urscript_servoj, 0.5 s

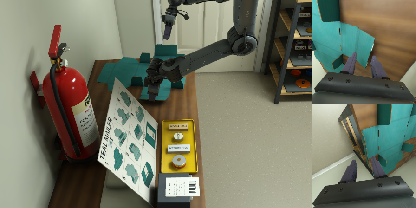R joints 5 -2 46 72 -75 -68 29, 394 -318 98, 20 41 -89, -1 91 42, 43. L joints -9 -10 12 83 -30 -61 16, 388 146 63, 21 -33 -92, -1 94 -34, 44. Torso joints 761. Base. Camera 99 1301 1025, 18 -74 -65, -98 -18 -7
servoj([0.0892, -0.0265, 0.7971, 1.2582, -1.3017, -1.1879, 0.5007]) # right
rq_move(137) # right
servoj([-0.1582, -0.1760, 0.2149, 1.4428, -0.5212, -1.0618, 0.2762]) # left
rq_move(136) # left
set_torso([0.761])
set_base([0.000, 0.000, 0.0000])

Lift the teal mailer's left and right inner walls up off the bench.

servoj([-0.0256, -0.0377, 0.5758, 1.3521, -0.9785, -1.1237, 0.3779]) # right
rq_move(167) # right
servoj([-0.1441, -0.1646, 0.1960, 1.3960, -0.4933, -1.0291, 0.2668]) # left
set_base([0.000, 0.000, 0.0001])
